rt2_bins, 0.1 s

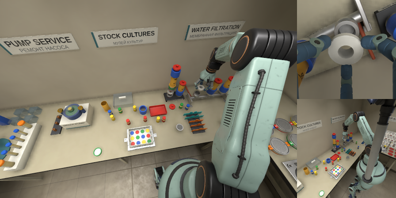R 515 -258 172, 1 0 -100, 83 55 0, 46, tips 0 -32 146, 26 15 146, -26 15 146. Base. Head -9 54. Camera 42 199 770, 58 -9 -81, -15 -99 0

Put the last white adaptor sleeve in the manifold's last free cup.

0 128 128 126 128 128 128 198 128 128 128 128 128 128 128 128 128 128 128 128 128 128
